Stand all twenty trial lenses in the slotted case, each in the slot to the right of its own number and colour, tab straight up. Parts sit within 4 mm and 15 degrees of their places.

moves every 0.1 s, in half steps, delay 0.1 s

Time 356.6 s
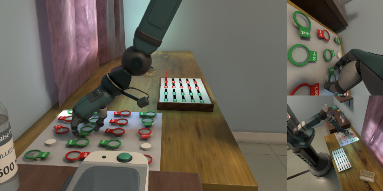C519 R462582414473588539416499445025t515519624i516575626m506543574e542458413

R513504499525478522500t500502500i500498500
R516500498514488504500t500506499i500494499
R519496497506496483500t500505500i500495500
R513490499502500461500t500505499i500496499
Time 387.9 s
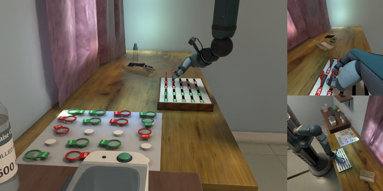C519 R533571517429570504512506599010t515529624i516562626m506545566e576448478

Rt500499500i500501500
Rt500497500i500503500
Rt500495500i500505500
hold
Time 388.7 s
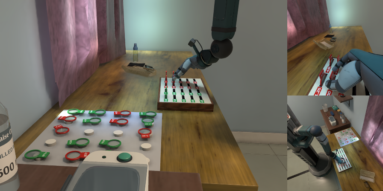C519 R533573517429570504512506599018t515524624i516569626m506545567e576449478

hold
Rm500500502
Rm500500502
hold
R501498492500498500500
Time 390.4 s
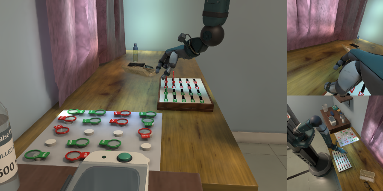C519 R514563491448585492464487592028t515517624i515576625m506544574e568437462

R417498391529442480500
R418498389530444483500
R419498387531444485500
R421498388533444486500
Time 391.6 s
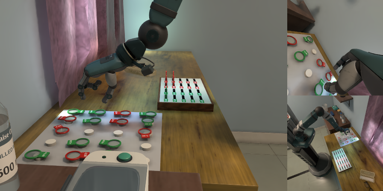C519 R464563422474594521405478478028t515517624i515576625m506544574e549441420

R430502388535452500500
R429504389534454502500
R429508389533454504500
R436528399531460505500
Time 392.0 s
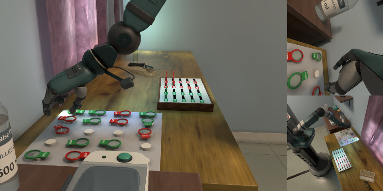C519 R447563399464587535420490441028t515517624i515576625m506544574e545450408

R446548415524466504500
R469556447514480504500
R491550481
R501530498
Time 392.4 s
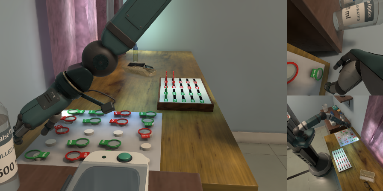C519 R437573384455580539434499425028t515517624i515576625m506544574e542467400

hold
R501502498500500500500
hold
R502502501
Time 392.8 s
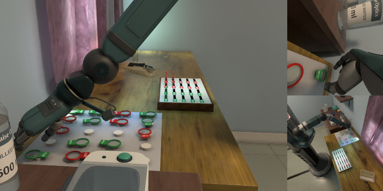C519 R438575384454580539434499425028t515517624i515576625m506544574e542471400

R501518503
R499536502
R500536500
R500526500497504497500
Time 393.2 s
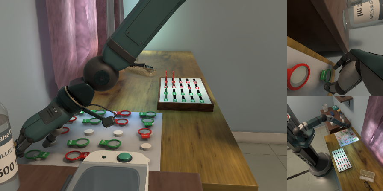C519 R438580385455580539434499425028t515517624i515576625m506544574e541475400

R498510504479524479500
R497498507462544463500
R500494509458550466500
R506496507466544478500
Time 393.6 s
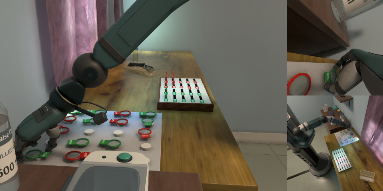C519 R438583385478593530419499442028t515517624i515576625m506544574e541480401

R507498499484520491500
R507498490504494502500
R508500477521470512500
R510500472533452524500t500505500i500496500
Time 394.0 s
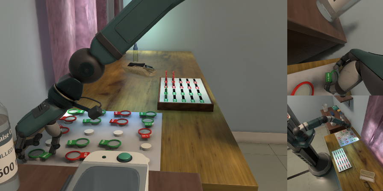C519 R440582384484596525414499449028t515517624i515576625m506544574e541479401

R520506485542446538500
R529508500542450547500i500496500
R523506503528470535500t500501500i500499500
Rt501504500i501496500m500500499
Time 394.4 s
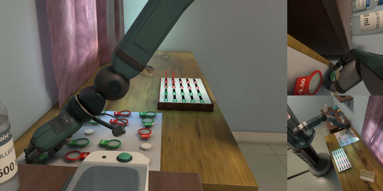C519 R443583382448576539439499421022t515522624i515573625m506544574e542474398

Rt501500500i500499500m500500501
Rt501504500i501495500m500500499
R500500500500500500500t500501500i500499500m500500501
R502500501501500503500t500499500i500501500
R502502501500498504500t500503500i500498500m499500500
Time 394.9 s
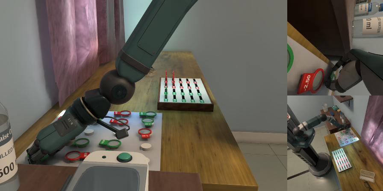C519 R443583382445574539440499420017t516525624i516569625m507544573e542474398

R502502501500500504500t499503500i499497500m499500500
R500502500499500502500
R500500500t500504500i500497500m500500501
Rt500504500i500496500
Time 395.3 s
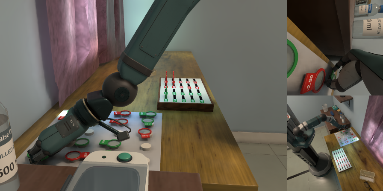C519 R443583382443572539441497419014t515527624i515568625m506543574e542475398

Ri500496500
Rt500503500i500496500
Rt500501500i500498500
R500500500t500502499i500497499m500500499
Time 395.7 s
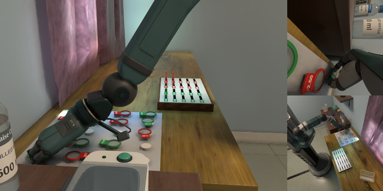C519 R443583382443572539441497419010t515530624i515565625m506543575e542474398

Rt501506498i501493498m500500497
R500498500t501510497i501491497
R500488500m500500497
R502470501m500500497
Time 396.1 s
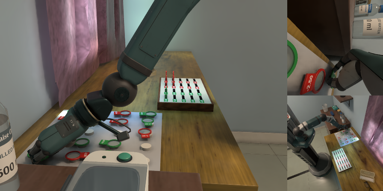C519 R443583382443572539441497419008t515530624i515563625m506543572e542474398

R510430513495506498500i501492498m500500497
R522398529485516495500m500500497
R545406557469532491500m500500497
R565436584456546487500
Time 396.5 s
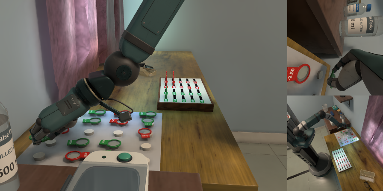C519 R446569385446575538436494423008t515531624i515563625m506544569e544460399

R574460599449554486500m500500497
R577476602447558485500
R576486604448560488500m500500497
R574492603449560491500
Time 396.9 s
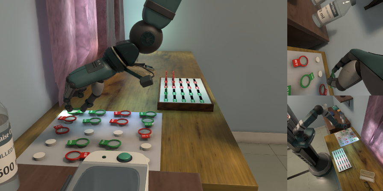C519 R462560403466591524412479458008t515531624i515563625m506544566e549441409

R575498601450560493500
R578500600452562494500m500501498
R576500600453562497500
R576500600454562499500
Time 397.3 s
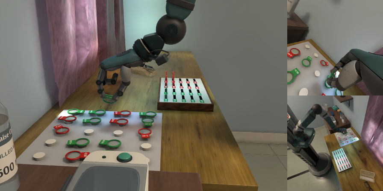C519 R479559423477597500403477510008t515531624i515563625m506544564e554433421

R577502598453564501500
R578504596455564502500
R577502593456564505500
R577502591457566507500
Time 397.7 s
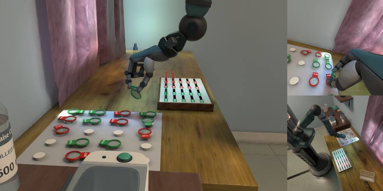C519 R496559442470593479420488559008t515531624i515563625m506545562e558430433

R579504592459566508500
R578504590461566509500
R579506588462566512500
R577510587463566514500
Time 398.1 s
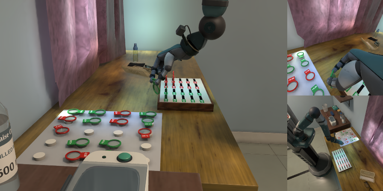C519 R512559460451582470459509591008t515531624i515563625m506545562e563428445

R577516587465568515500
R573522581467564516500
R551534553478542510500
R524542526491518505500
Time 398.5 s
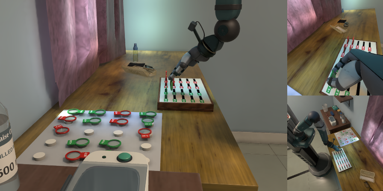C519 R527561477429567479503532595008t515531624i515563625m506545562e569431457

R509530510
R504510506500502500500
hold
hold
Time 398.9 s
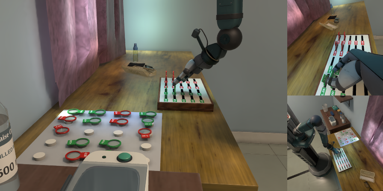C519 R529567480426565483511536593008t515531624i515563625m506545562e567437461

R500506500499500497500
R500510500
R500516500
R502522501
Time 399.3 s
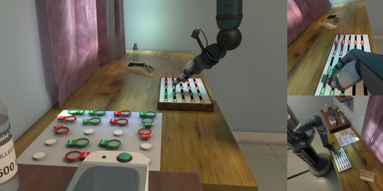C519 R530568480427566483511537592008t515531624i515563625m506545562e567437462

R500522500
R500514500t500506498i501493498
R501508498t500502500i500498500
Rt500499500i500501500
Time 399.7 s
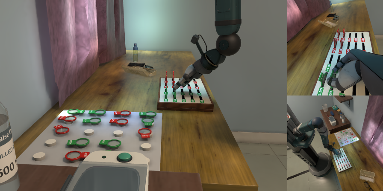C519 R530572480427566483511537592008t515531624i515563625m506545562e565441463

Rt500497500i500503500
Rt500497500i500503500
hold
Rt500498500i500502500m500499503
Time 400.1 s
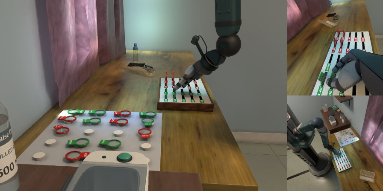C519 R530573480427566482511537592012t515528624i515566625m506545562e565442463

Rt500498500i500502500m500499507
Rt500498500m500499509
Rm500500508
Ri500501500
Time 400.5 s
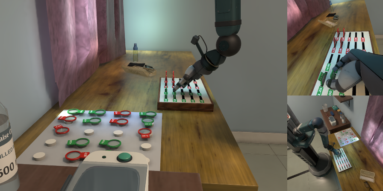C519 R530573480427566482511537592015t515526624i515568625m506543568e565442463

Rt500499501
Rm500500502
hold
R501498498
R500492489500498500500
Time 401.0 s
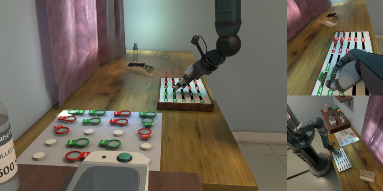C519 R530573480427566482511537592017t514525625i515570625m506543574e565442463

R498486484500496500500
R499488487
R500492491
R500488500
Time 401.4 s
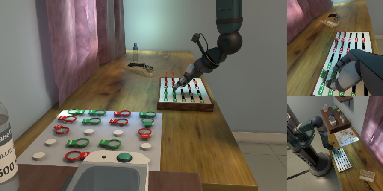C519 R530571478427566481509537593017t514525625i515570625m506543574e565440462

R500478504
R500466504
R492462494503494497500t501490500i500509500
R478468471512476492500t501484500i500515500
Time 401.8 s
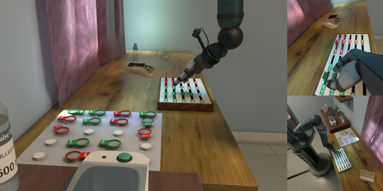C519 R530566478427566481509537593017t514525625i515570625m506543574e568435460

R459476449523458488500
R447486433531444485500
R440494423535436485500
R437496419537434486500
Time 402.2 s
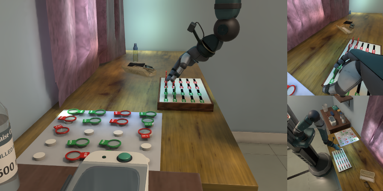C519 R522561468440575473484522596039t515510625i515584625m506543574e566429452

R438498418536436488500
R437498415537436490500
R439498411539434491500
R439498411541434492500
